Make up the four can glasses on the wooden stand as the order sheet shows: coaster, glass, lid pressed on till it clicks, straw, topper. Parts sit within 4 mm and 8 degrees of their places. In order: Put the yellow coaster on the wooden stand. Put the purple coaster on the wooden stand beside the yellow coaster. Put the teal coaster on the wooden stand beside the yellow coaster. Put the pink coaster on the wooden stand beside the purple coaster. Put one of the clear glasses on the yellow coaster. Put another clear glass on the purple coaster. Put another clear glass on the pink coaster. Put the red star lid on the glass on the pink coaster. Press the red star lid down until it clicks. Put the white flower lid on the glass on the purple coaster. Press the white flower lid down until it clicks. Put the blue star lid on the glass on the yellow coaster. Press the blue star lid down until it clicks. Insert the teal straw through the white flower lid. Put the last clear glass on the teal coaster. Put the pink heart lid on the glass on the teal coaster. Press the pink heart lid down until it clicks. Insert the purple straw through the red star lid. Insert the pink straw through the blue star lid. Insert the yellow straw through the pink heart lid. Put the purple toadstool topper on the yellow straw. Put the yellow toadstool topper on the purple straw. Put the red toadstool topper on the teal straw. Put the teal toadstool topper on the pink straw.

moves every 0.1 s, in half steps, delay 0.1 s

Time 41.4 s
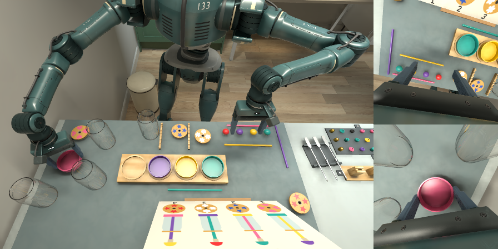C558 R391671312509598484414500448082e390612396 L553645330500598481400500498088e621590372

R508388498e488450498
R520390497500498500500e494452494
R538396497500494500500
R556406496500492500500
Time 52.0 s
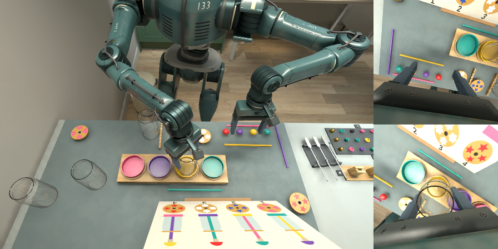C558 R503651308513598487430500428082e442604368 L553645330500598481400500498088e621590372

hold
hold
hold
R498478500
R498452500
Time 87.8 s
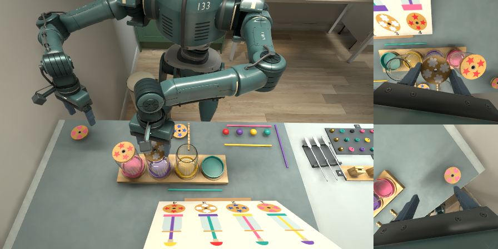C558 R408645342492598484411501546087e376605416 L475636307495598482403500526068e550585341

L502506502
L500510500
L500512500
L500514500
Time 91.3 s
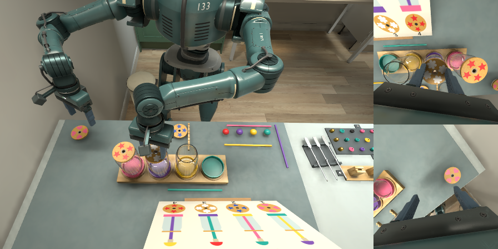C558 R408645342492598484411501546087e376605416 L475637306495598483404500526048e549586341

hold
hold
hold
L502478500
L502456504500502500505
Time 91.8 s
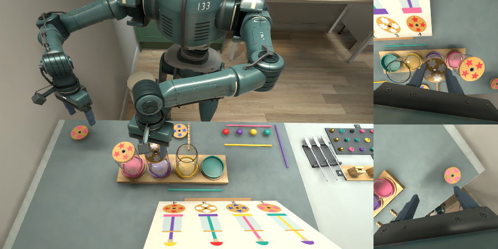C558 R408645342492598484411501546087e376605416 L475636306495598482404500526048e549585341

L507446518500512500500
L513454534500522500509
L517488546500530500500
L521528551502536500505
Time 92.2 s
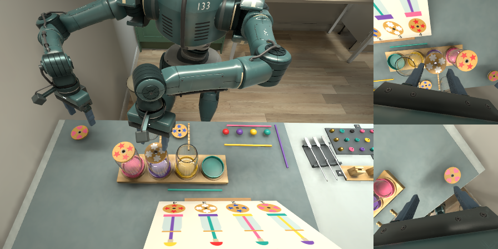C558 R408645342492598484411501546087e376605416 L476626309494598483406500534057e552581341

L522552553502536500500
L519558551500536500505
L520560553500536498500
L522560555502536498506
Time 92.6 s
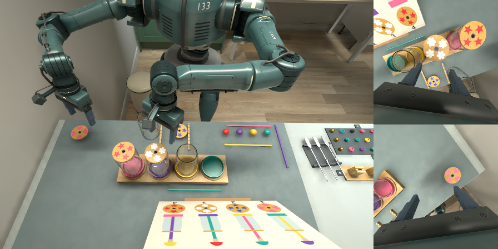C558 R408645342492598484411501546087e376605416 L481636322489598485420500560067e563587340

L522558553502536500500
L522558553500536500505e534524503
L522560553500536500500e530520503
Re500496500 L522558555502536500505e528526503
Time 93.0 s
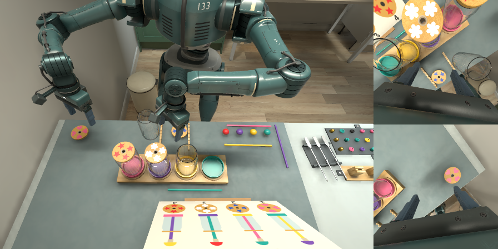C558 R408645342492598484411501546087e376605416 L485647332486598488437501577078e569591341

L522558553502538500500
L520558553500536500504
L519564551500534500500
L517564546500532500500
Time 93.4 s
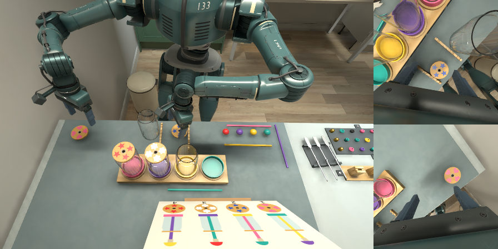C558 R408645342492598484411501546087e376604416 L490660343483598492460501591087e574597342

L513558530500520500500
L506546512
L502526504
L500510500502500500500
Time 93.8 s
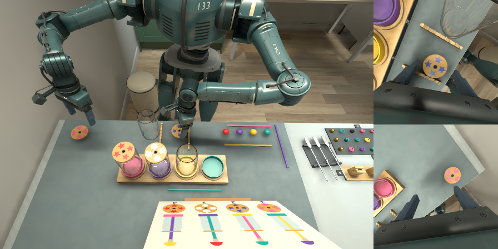C558 R408645342492598484411501546087e376604416 L493672350482598494474501597087e576603343

hold
L500500500500500500500
hold
hold
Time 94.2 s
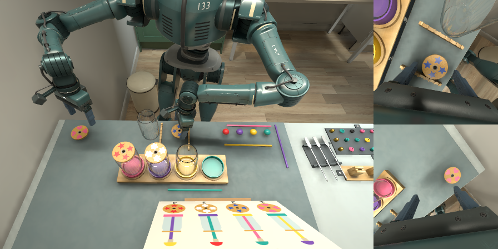C558 R408645342492598484411501546087e376604416 L493673350482598495474500597087e576604343

L500514498500500500497
L500526498500500500492
L500528498
L498520498
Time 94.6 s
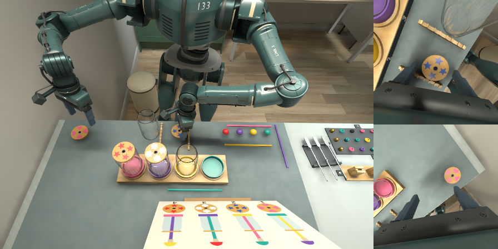C558 R408645342492598484411501546087e376604416 L493676350483598495474500597087e576606343

L500512500
hold
hold
L500500500500500500478
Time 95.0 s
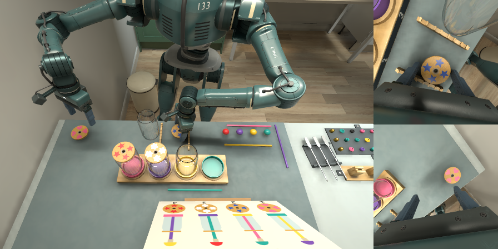C558 R408645342492598484411501546087e376604416 L493679349482598495474500597079e576607344

hold
hold
hold
hold
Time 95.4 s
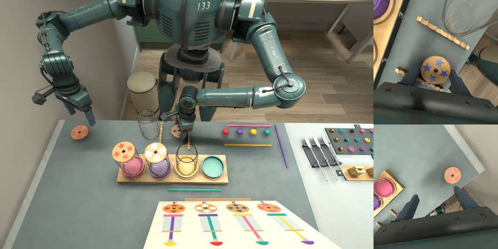C558 R408645342492598484411501546087e376604416 L493679349482598495474500597068e576607344

hold
L500474500
L500446500
L500416498
L500398496500498500500
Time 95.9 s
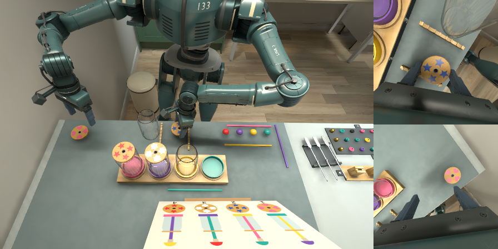C558 R408645342492598484411501546087e376604416 L493668349482598495474501597068e577602343

L502390486500494500500
L505392472500490500500
L509400454500484500500
L512410438500478498500
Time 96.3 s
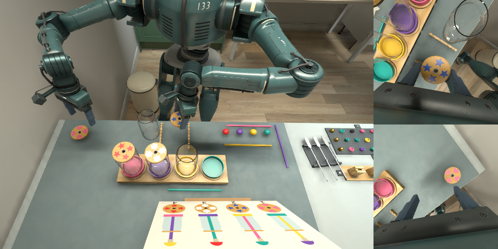C558 R408645342492598484411501546087e376604416 L494648345482598493469501595068e578593343

L514422422502472498500
L515434410500468500500
L517444399500464500500e498470502
L519456399498464500500e490472500
